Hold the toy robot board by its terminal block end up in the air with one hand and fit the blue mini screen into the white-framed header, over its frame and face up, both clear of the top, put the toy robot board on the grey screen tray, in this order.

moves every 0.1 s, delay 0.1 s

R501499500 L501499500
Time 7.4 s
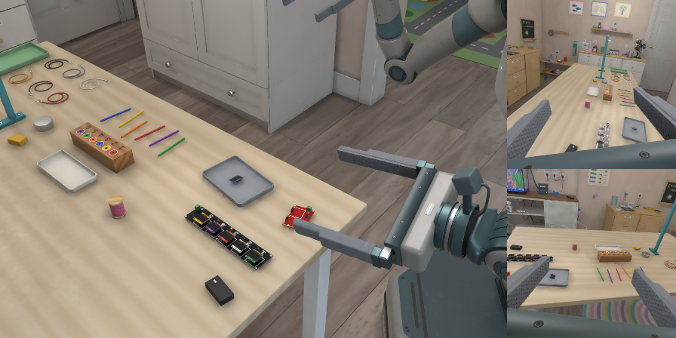C539 R524629566420529447445501584128e608688603 L520624389419512557552473581128e622686352

R499501498500501499500 L497502503500499499500
R497505495499503497491 L491506506500496498500
R492512488499506493500 L480514513500492495500
R486519481498510488494 L468522520500487491500
R482524476498513485500 L459529525499484489500
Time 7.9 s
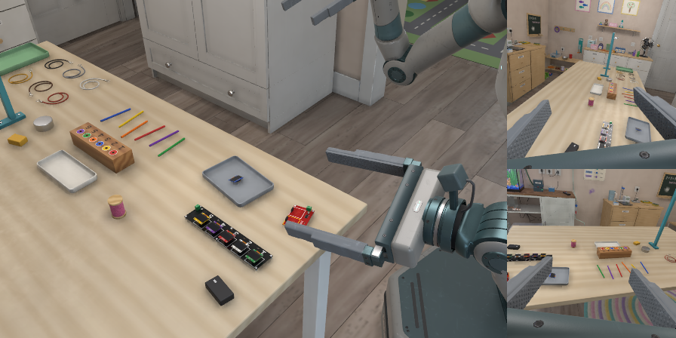C539 R522632562419534452451506587113e605688601 L513629393415517550544470585128e620686353

R480527472497514483493 L454533528499482488500e460502515
R480528471497515483500e475490490 L453534529499481487500e451505524
R480528471497515483494e476484500 L453534529500481487500e444507533
R481529472497515483500e477478506 L454533529500480487500
R481529472497515482494e472475504 L454534529500480487500
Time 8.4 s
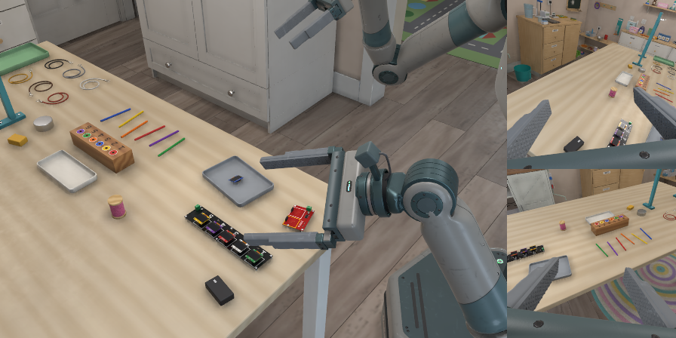C539 R512645549422554468475519595100e594684597 L492645404410534526513465593128e599688363

R481528471497515482500e469473500 L455533530499480487500
R482528470497515482493e467472496 L458534530499481487493
R484526473497513484500e470475494 L470529531499483488500e455487528
R487522477498511486500e473478493 L487524529500485490500e464464485
R489519480498510488500e477481492 L502520524500487491500e469446458
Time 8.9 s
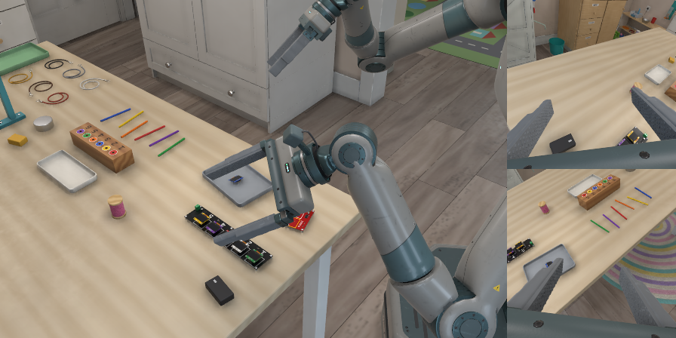C539 R504657537433572482502526597087e581672595 L476659418414551501481466592121e577685377

R489518478498510488494e476480490 L516522521500486491491e469441461
R487522475497512486500e474477486 L530526525500485489500e465448482
R486522475497512486493e474477484 L537526527500485488490e466463502
R489518481498510488500e479481486 L533520522500487490500e472479514
R492512486499507492500e485486490 L526514517500491492500e480491518
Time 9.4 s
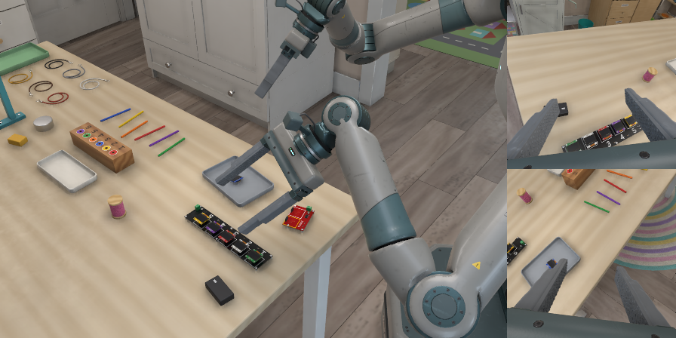C539 R498667527446583490523526594074e570663589 L486669428424563483457470585102e564666369

R495509489499505494500e489489492 L521510514500493494500e484494517
R495508489499505494500e490490492 L519509515500494494500e482487512
R495509489498505494494e490490492 L518509516500494495491e474463502
R494510488498505493500e489489491 L520510516500493494500e467440497
R494511488498506493500e488488490 L522512515500492494500e463427499
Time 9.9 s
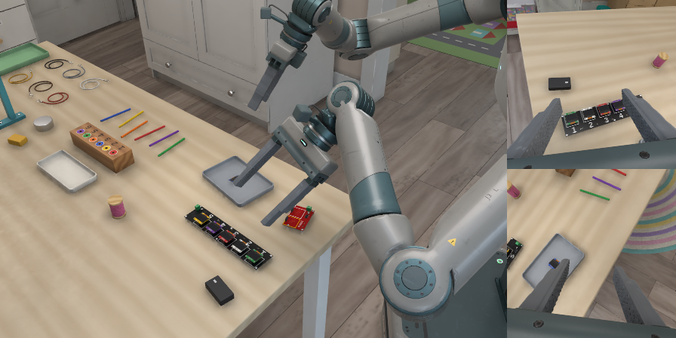C539 R495672521455589493535525591068e566658585 L495674436432569475445474579093e554655373

R493511486499507492500e487486487 L525513515500491493500e464430509
R493512485499507492500e486486486 L526514515500490492500e468439518
R491514481498508490493e484482482 L531516520500488490491e468445532
R488520477497511487500e481478477 L540521528500485488500e467451548
R485523471497513485494e477472470 L545525533500483487493e470463559
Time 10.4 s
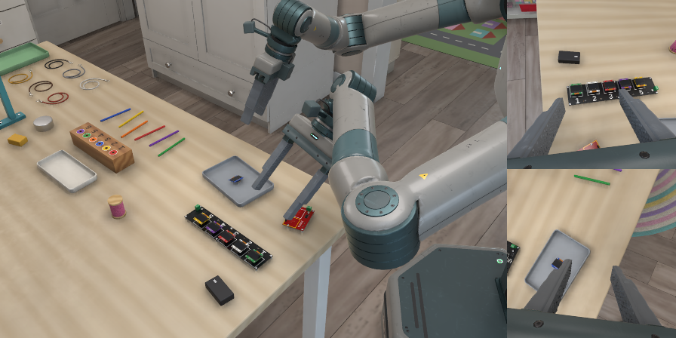C539 R491678514467594496548521585061e559651578 L506681444444575465431481570084e539629383

R484526470497515483500e477472463 L544528536500481486500e476481562
R484526469497515483496e480479454 L537532535500482486500e482495558
R484527469497515484500 L526535534500483487500e487497552
R486530469497514485500 L516533529500485489500e491496544
R487533471497513486500 L508526522500488492500e494493534
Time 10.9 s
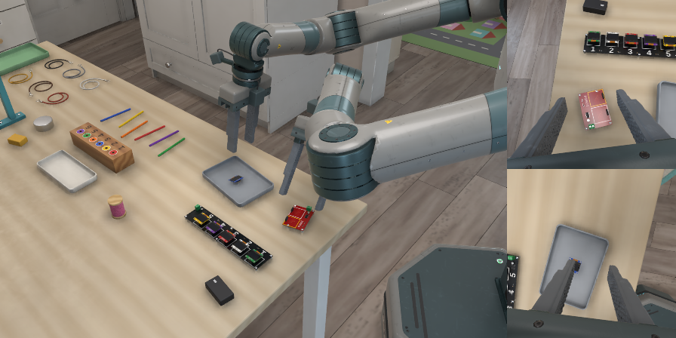C539 R484691500492600497569508572051e551643558 L520695459470583453413496549077e531623407

R489530476497510488500 L504517515501493494500e496490522
R493524482498508492500 L502508508501497497500e497488512
R496515490499505496500 L501502503501499499500e498489505
Le499494500
R500501499
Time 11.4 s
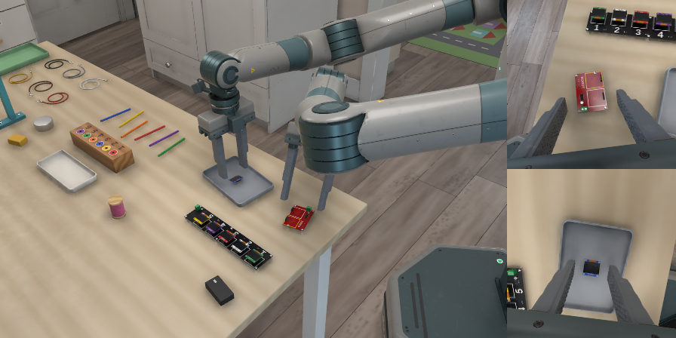C539 R480700493504600495578500563051e549640542 L520700462477585452410500543077e529619414

hold
hold
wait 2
L502499501
R503498501 L502498501
hold
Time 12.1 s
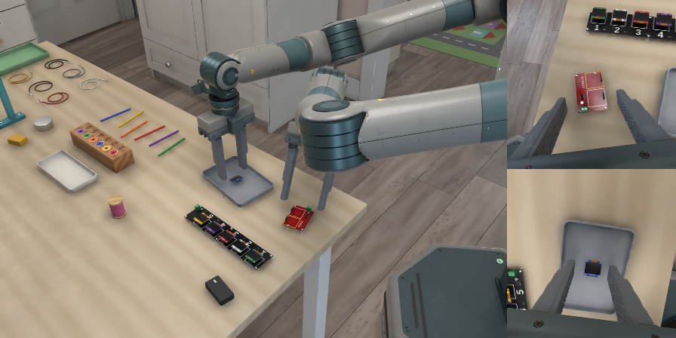C539 R480700493504600495578500563051e549641543 L520700462477585452410500543077e529619414

hold
L502499500
hold
hold
L501501500e500499501
L501503500e500496503
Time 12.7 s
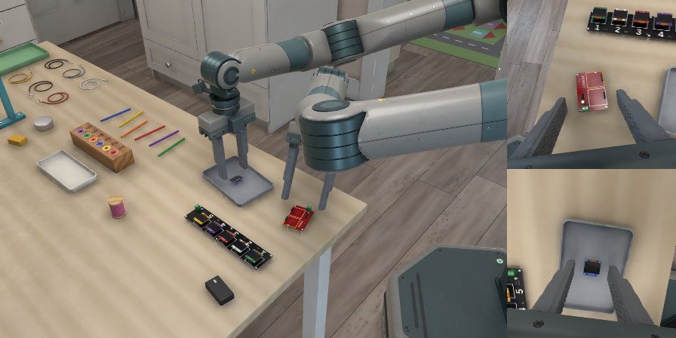C539 R481700493504600495578500563051e549641543 L521700462477585452410500543077e529619414

L500507500500501500500e499493502
L500510500e499494503
L501511499
L501508500
L501506500
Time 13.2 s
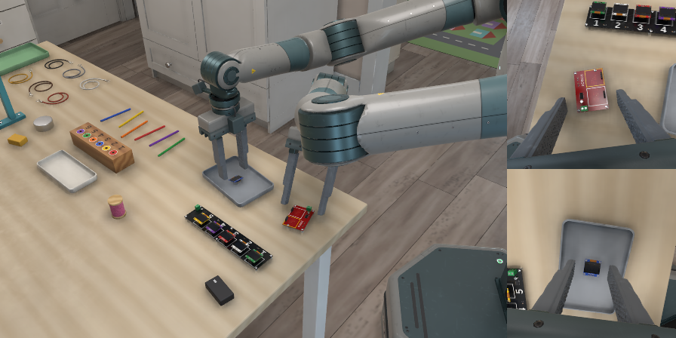C539 R481700493504600495578500563051e549641543 L521704462477585452410500544077e529617415

hold
L501501501
hold
L501500500500500500460
L501499500500500500460
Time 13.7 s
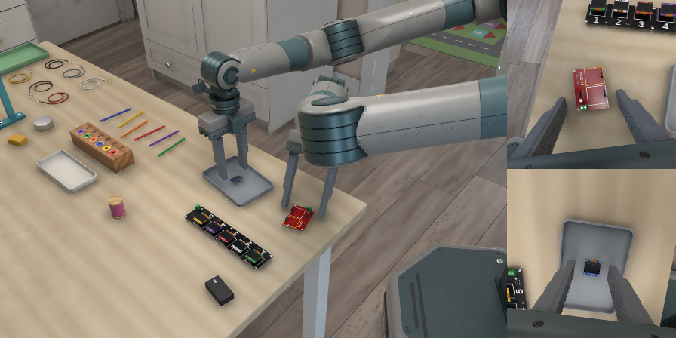C539 R481700493504600495578500563051e549641543 L521705462477585452410500544076e529618415

L501499500500500500460
L501499500500500500460
L501499501500500500490
L501499501500500500490
L501498500500502500490
L501496499500504500500
L501493498500509501500
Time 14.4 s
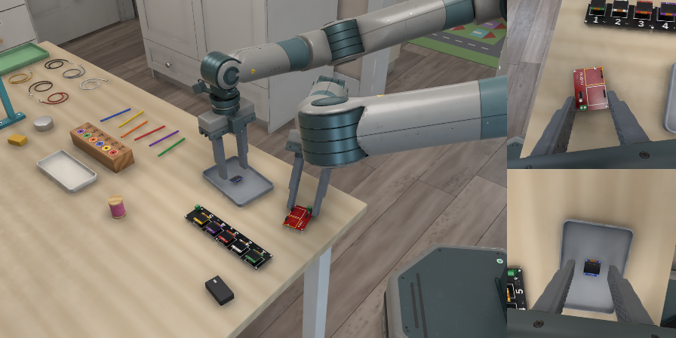C539 R481700493504600495578500563051e549641543 L520705462475585453412500547049e529618415

L502490498500515501500
L503490497500519500500
L503492497500522500500
L503495496500522500500
L503497497500523500500e502490485
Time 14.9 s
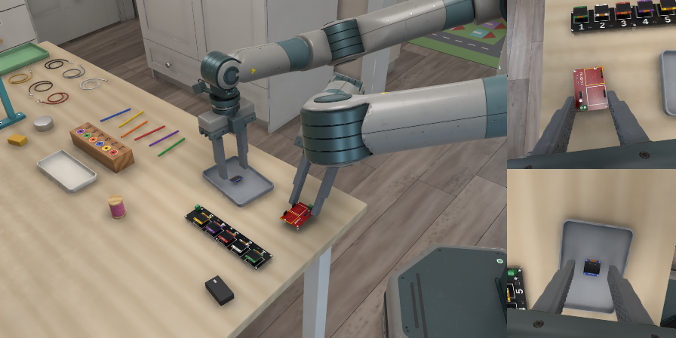C539 R481700493504600495578500563051e549641543 L521702460463585462427499568049e530613409

L503497497500523500500
L504497498500524499500
L504498497500523499500
L504497498500523500500e504490478
L504498497500523500500e505489478
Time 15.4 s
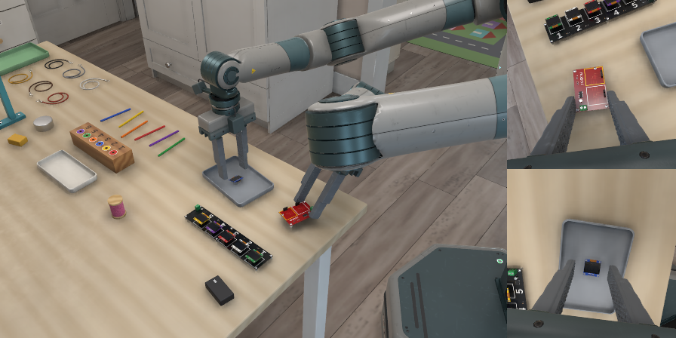C539 R481700493504600495578500563051e549641543 L522701459453585477456500590049e531609401

L504498498500524500500
L503499497500524500500
L502499497500524500500
L500500497500523500500
L500501497500523500500e513500463
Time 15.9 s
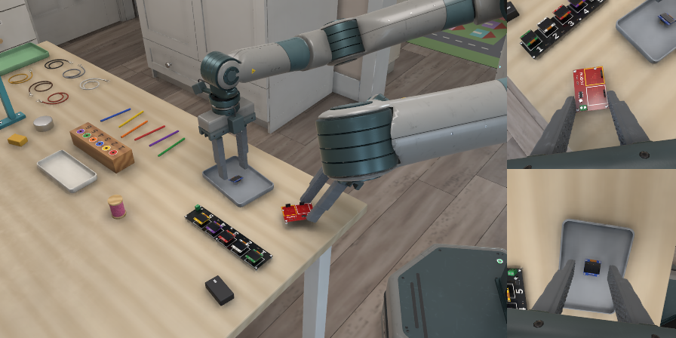C539 R481700493504600495578500563051e549640543 L523701458447585495490500600049e535606389

L500501497500523500500e516506459
L500501497501524500500e521513455
L500501497501524500500e522512454
L500501497501524500500e525512456
L501501497500523500500e525512457
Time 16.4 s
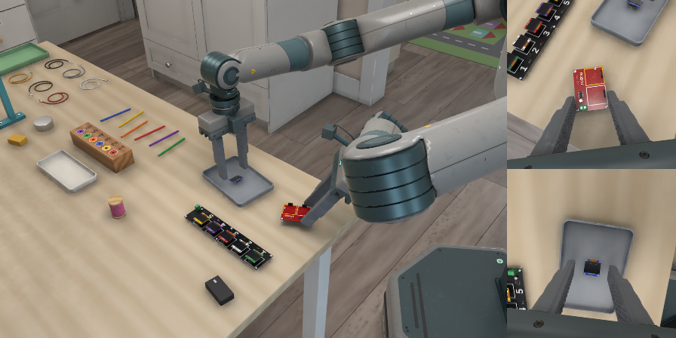C539 R481700493504600495578500563051e549641543 L522702456450585516529500596049e544609371

L501502497500523500500e526513460
L501504496500522501500
L500505496501521501500e523507470
L501506497501516500500e518508478
L501504499501510500500e512509487
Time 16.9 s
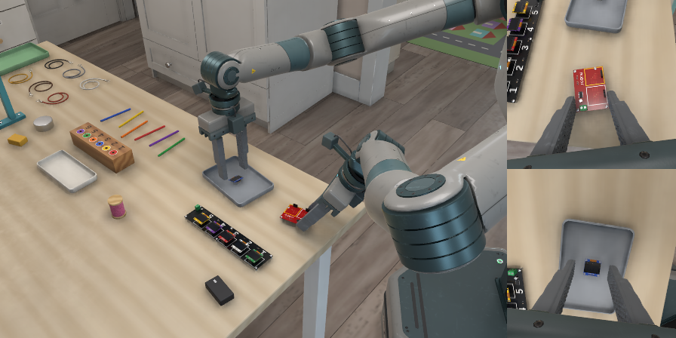C539 R481700493504600495578500563051e549641543 L522704454456585529555500583049e554613357

L501503500500505500515e506507493
hold
hold
hold
hold
hold
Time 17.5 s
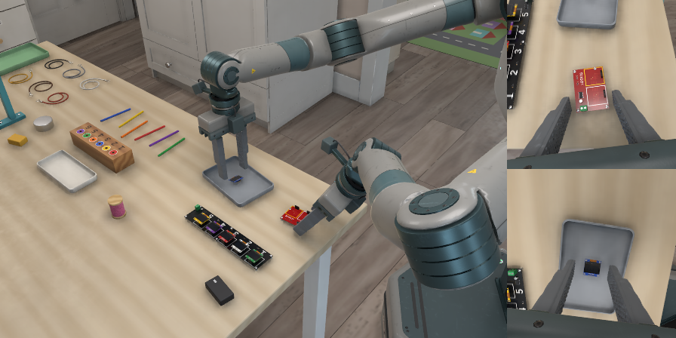C539 R481700493504600495578500563051e549641543 L522705454457585531559500581064e556615355

L501499501501500502500
L501498501503500504500
L500498502506500508500
L499497502508500511500e519526483
L500498503508501510500e521530484
L501498502506500508500e520530486
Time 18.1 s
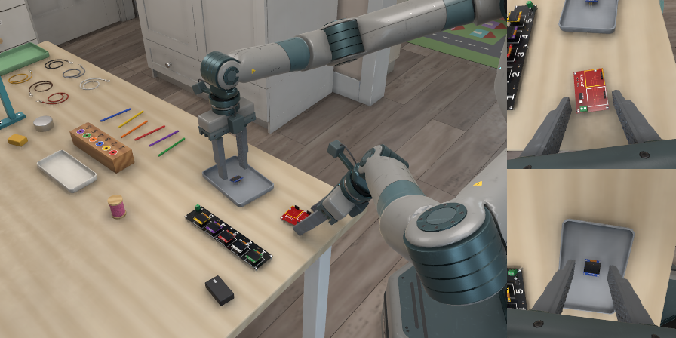C539 R481700493504600495578500563051e549641543 L522705454450578537559500581064e561623350

L500498502504500506500e516525490
L501498502504500505500e517525491
L501498505504501505500e522534490
L502498506504501505500e528544490
L501498503504500505500e533548490
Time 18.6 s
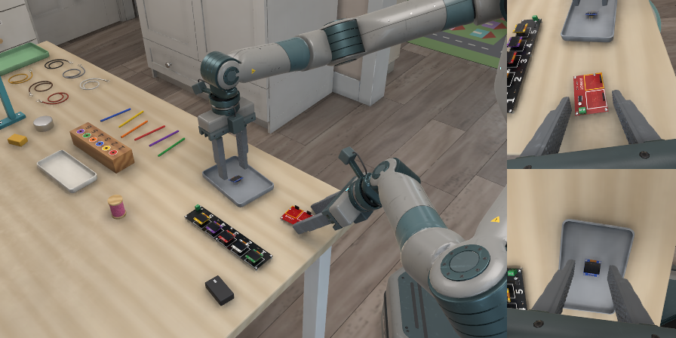C539 R481700493504600495578500563051e549641543 L522704456444571542560499580064e570636346

L500498498503500505500e537547491
L500498500503500505500e538548494
L500498502504500505500e539550499
L500498500504500505500e542550502
L499498498503499505500e542547503
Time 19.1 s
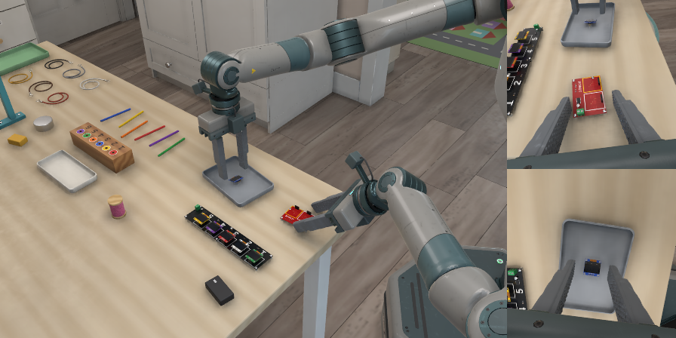C539 R481700493504600495578500563051e549641543 L522704456440565546560499580064e586657344

L500498500503500506500e539543506
L500497501504499506500e537540509
L500498500504499506500e539540511
L499498499505499507500e550545515
L499498499507499510500e561551522
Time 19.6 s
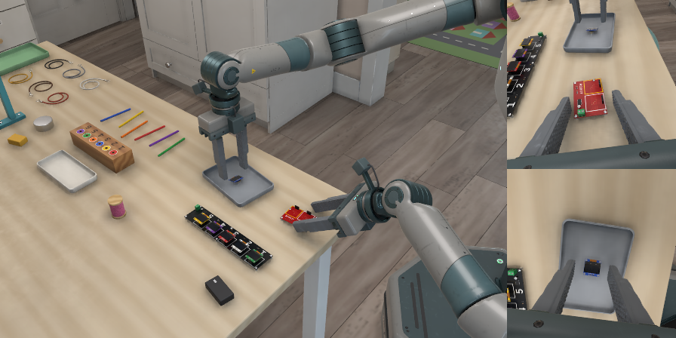C539 R481700493504600495578500563051e549641543 L521704456435558549560499580064e604675347

L500498499507499510500e557544522
L500498498506499509500e544531518
hold
hold
hold
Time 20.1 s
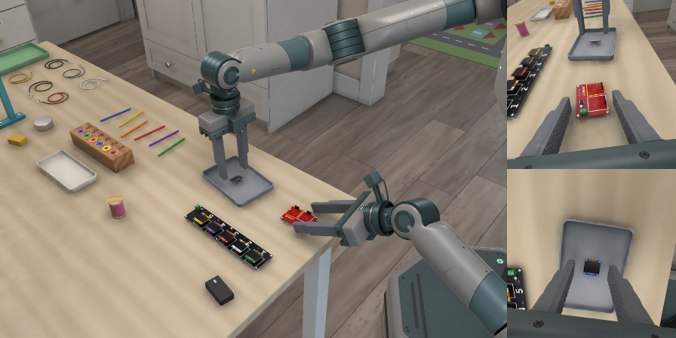C539 R481700493504600495578500563051e549641543 L521703455429546553560500580064e621687354

hold
hold
hold
L502499502
hold
hold
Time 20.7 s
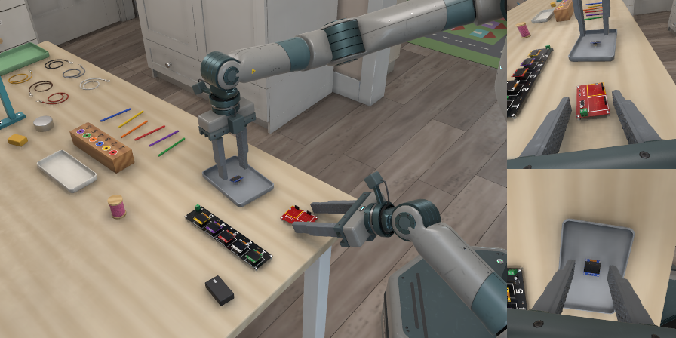C539 R481700493504600495578500563051e549641543 L521703455429546553559500581064e621688354

hold
R502500501 Le503504504
R502503501 L500500500
R502507502 L500500500500499501500e507509508
R502510502 L500501500e508509509
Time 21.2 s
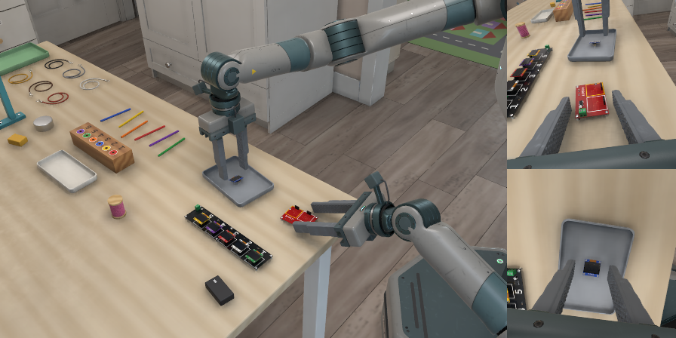C539 R481701493504600495578500563051e550641543 L521703455428546553559500581064e622689355

R502510502 Le509510509
R502509501 L501500500e507508508
R501506501 Le504505505
hold
R501500500
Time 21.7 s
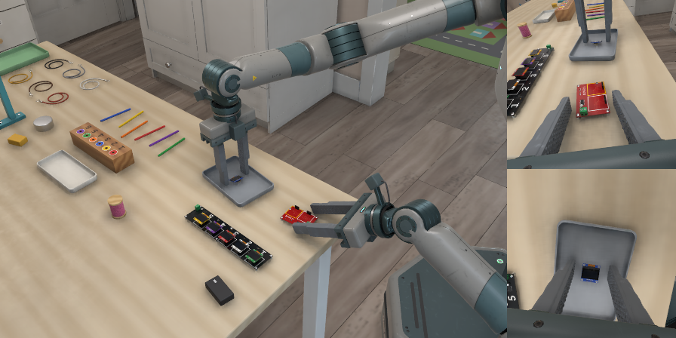C539 R481705493504600495578500563051e550643543 L521704455428545552559500581064e625692358

hold
R501499500500500500460 L501499501500500500460
R501499501500500500460 L501499501500500500460
R501499501500500500460 L501499501500500500460
R502499501500500500490 L501499501500500500490
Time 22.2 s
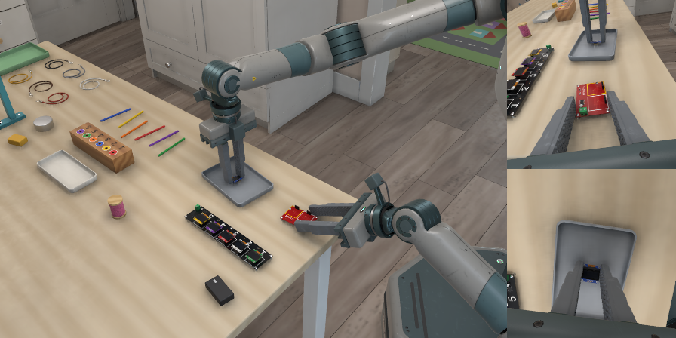C539 R481706493504600495578500563026e550643543 L521704455428545552559500581049e625692359

R502497501500500500490 L501498501500500500490
R502494501500500500490 L501495500500500500490e500503503
R501488501 L501488500e500506507
R501480501 L501480501e499508510
R501477501 L501477501e498509512
R501479501 L501479501e497508512
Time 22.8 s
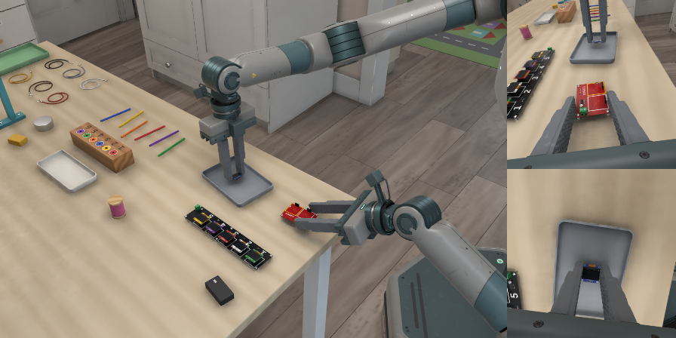C539 R481701493504600495578500563026e549641543 L521700455428545552559500581049e625694361

R502486501 L501485501e497506508
R501492500 Le498503505
hold
hold
hold
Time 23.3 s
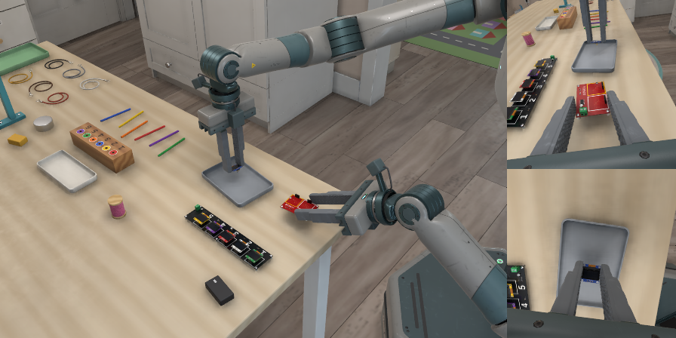C539 R481697493504600495578500563026e549639543 L521695455428545552559500581049e625696364

R503494499500497501500 L498495503499503500500
R505489497500494503500 L495490506498506500500
R509480494499489505500 L490481510497512499500
R512473492498485506500 L486475513496517497500
R514466489497481507500 L483474515494520497500
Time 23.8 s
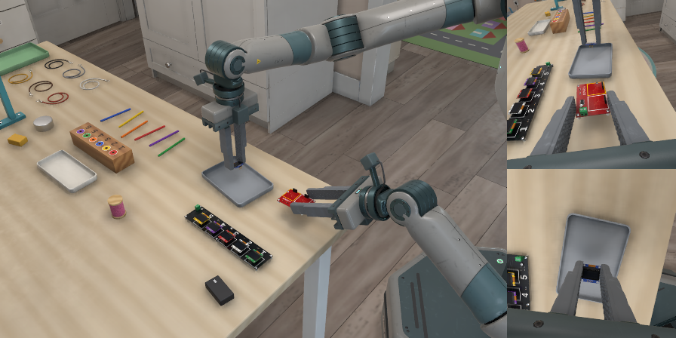C539 R484690491498600494568505573026e549639548 L517689459437549561570502571049e613690359

R515464488497479508500 L483477516494522496500
R516464487498479509500 L483484516494522497500
R516467488498479509500e498487518 L482490516494522496500
R516472487498479508500e498485517 L482494516494522497500
R516478488497479508500 L482495515494522497500
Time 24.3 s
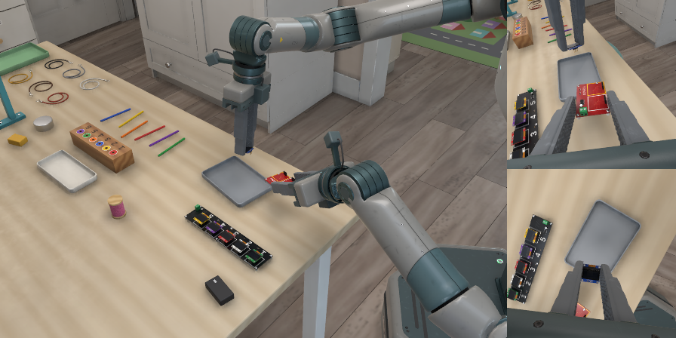C539 R489677485488599490543515589026e549635556 L509684465459557572588503548049e588674355

R516484486497479508500 L482496514494522497500
R516487487497479508500 L482495514494522497500
R516488486497479508500 L484496513495520497500
R516489487498479508500 L488496511495517497500
R516491487498480508500 L493497508497511498500
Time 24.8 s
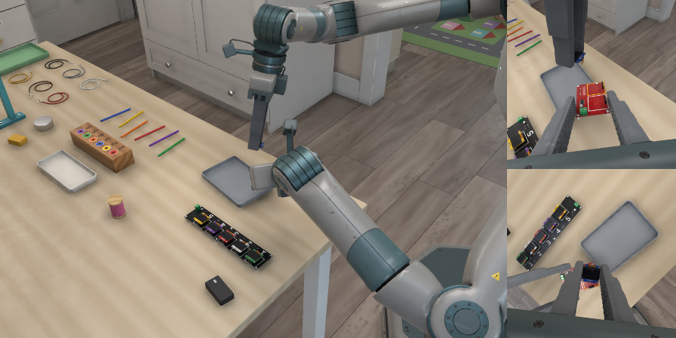C539 R497671479480596480507522597026e549635562 L501683470488565575599500516049e570667364

R515494486498481508500 L496497505498506500500
R512503488498485506500
R509512489498490504500
R505519492
R503519494
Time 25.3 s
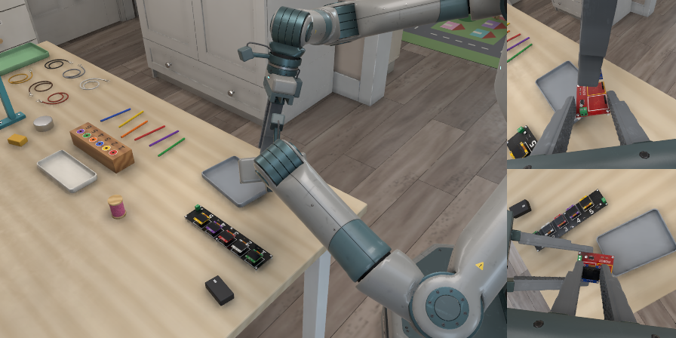C539 R501674474477594474488524596026e551639564 L500683471490565575599501512049e566666366

R502515497
R502509498
hold
hold
hold
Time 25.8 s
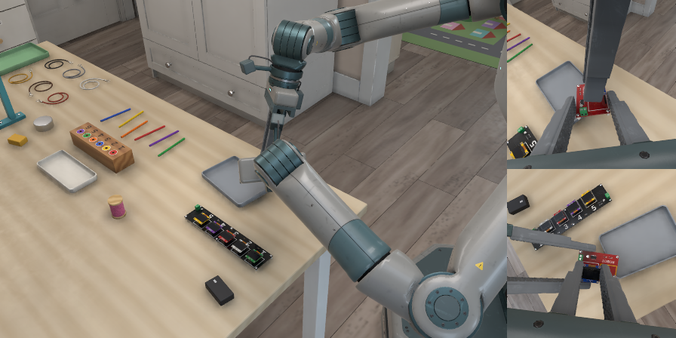C539 R501678473477594474488524596026e551641563 L500683471490565575599501512049e566666366

R501500500
R501501500500500501500
R501501499
R501502499501500501500
R501501499
R501501500
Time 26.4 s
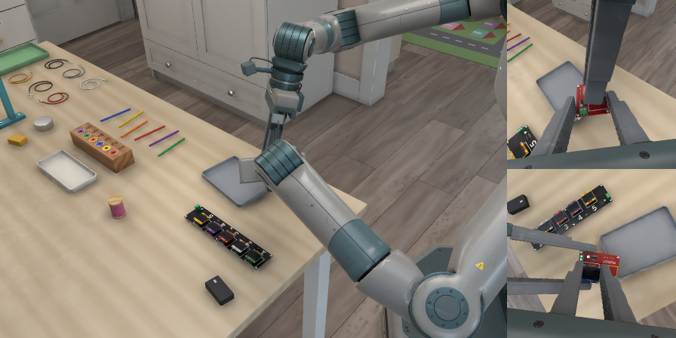C539 R501679472476594474488523596026e551642563 L500683471490565575599501512049e566666366

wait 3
R501499500
hold
R502500500499501500500
R502500500
hold
hold
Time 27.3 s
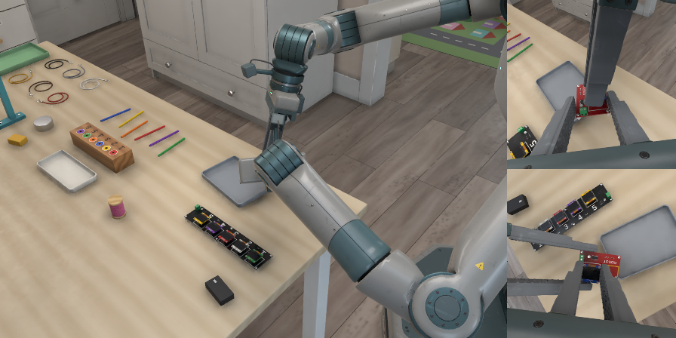C539 R501679472476594474489524596026e551642563 L500683471490565575599501512049e566666366

hold
R501500500
R501501500501500500500
R501502500
R501502500
R501503500
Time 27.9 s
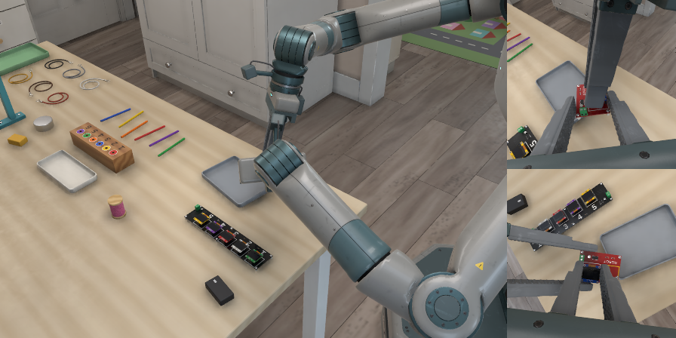C539 R501680472476594475489523597026e551642562 L500683471490566575599501512049e566666366

hold
R501502500
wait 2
R501501500
hold
R501502500
R501504499
R501505499
